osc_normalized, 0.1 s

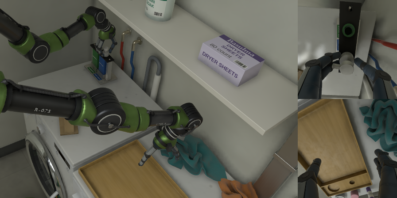R 662 -165 138, 0 0 -100, 100 0 0, 126, tips 0 -75 146, 12 74 147, -12 74 147. L 631 525 170, 0 0 -100, 96 27 0, 32, tips 0 25 145, 12 -24 146, -12 -24 146. Base. Camera 233 -753 1086, 36 65 -67, 92 -35 15

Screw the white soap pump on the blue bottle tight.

[0.000, 0.000, 0.000, 0.000, 0.000, 0.000, -1.00, 0.000, 0.000, 0.000, 0.000, 0.000, 0.000, 0.000, 0.000, 0.000, -0.001, -0.003, -0.001, 0.004, 0.004, -0.343, 0.61, 0.000, 0.000, 0.000, 0.000, 0.000, 0.000, 0.000, 0.000, 0.000, 0.000, 0.000, 0.000]
